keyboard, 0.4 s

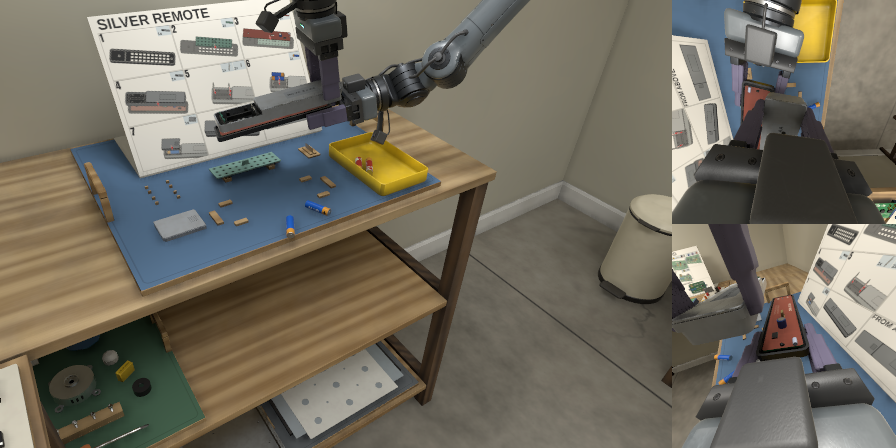R -36 395 880, -93 18 -32, -32 0 95, 57. L -7 324 842, 14 99 6, 38 0 -93, 53. Base. Camera 530, 2 60 80, 100 -4 0

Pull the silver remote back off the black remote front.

R> x10 L> d7 f20 s65 k1 q5 j2 x10
